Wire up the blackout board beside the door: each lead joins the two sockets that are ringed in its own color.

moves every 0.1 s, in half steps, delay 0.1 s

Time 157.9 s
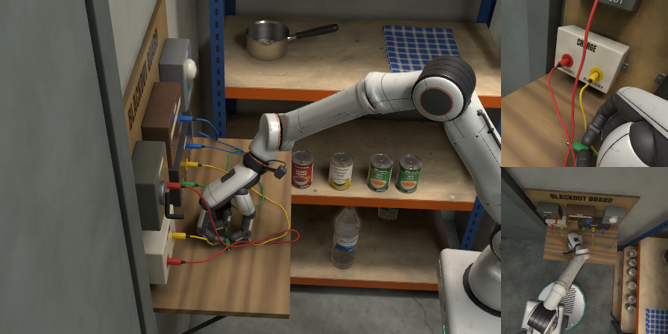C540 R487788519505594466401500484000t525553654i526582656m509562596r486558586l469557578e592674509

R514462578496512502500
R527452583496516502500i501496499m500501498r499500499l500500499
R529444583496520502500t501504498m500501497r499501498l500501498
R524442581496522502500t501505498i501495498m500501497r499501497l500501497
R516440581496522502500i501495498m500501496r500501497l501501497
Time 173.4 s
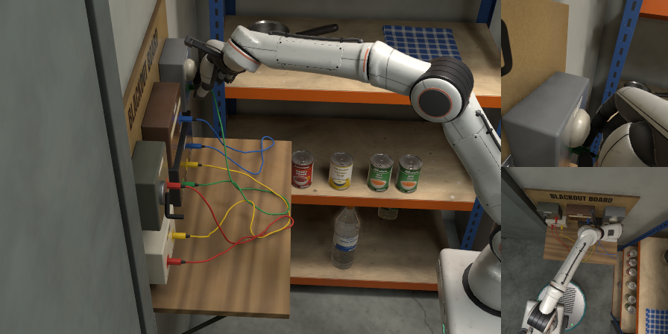C540 R468729593454588510506492599004t521549654i525583658m509564590r485561581l469559573e592673507

R526460495502506498500t502485502i498514499m500499508r501497508l500499505
R540450495506512494500t502486501i499513499m500500509r500499505l500499505
R556440494508516492500t501492500m500499508l500500504
R566434494506514492500m500499507r500500503
R570426492502504496500l501500502
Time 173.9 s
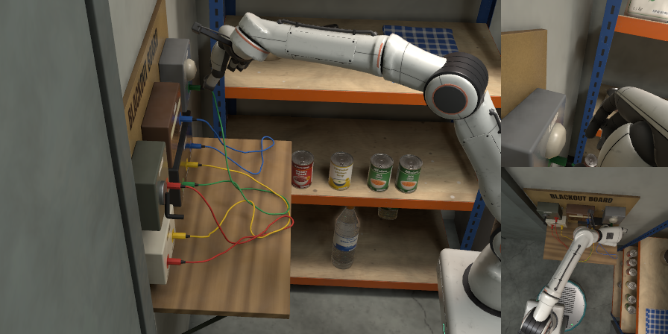C540 R480716593459589519516487598027t523533655i524600656m509562603r486559588l468557581e599667503

R570426492496494502500r500500503l501500502
R564434494492488506500r500500503
R552446496494486506500l501499502
R538462495496488504500r500499502
R524476497
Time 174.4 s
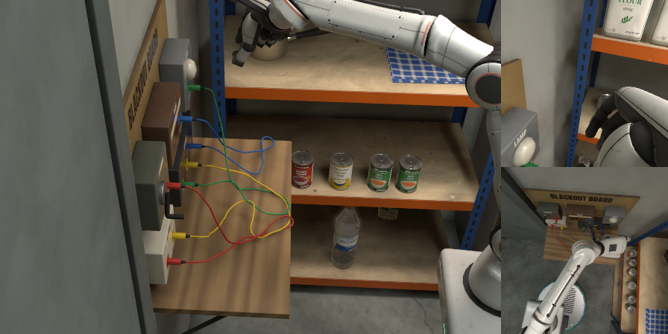C540 R495700591454588511506491599027t523533655i524600656m509562605r486558593l469556584e615659498

R512488498498498500500r500499501l501499501
R504496498
hold
hold
hold
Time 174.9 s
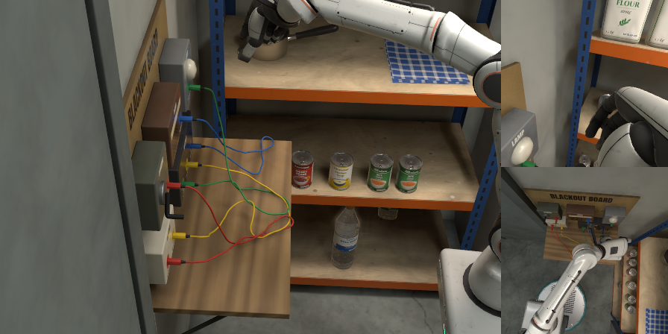C540 R496699591454588510506492600027t523533655i524600656m509562605r486557593l470555585e616659498

hold
hold
hold
hold
hold
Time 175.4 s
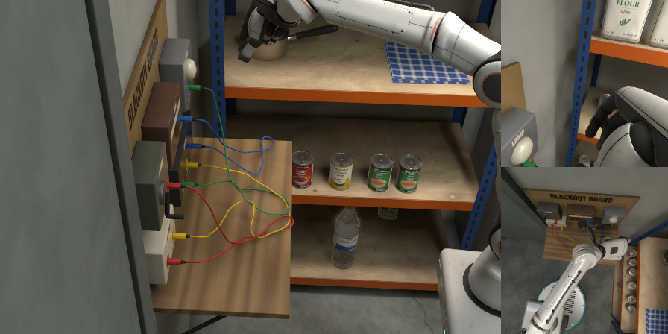C540 R496699591454588510506492600027t523533655i524600656m509562605r486557593l470555585e616659498

done
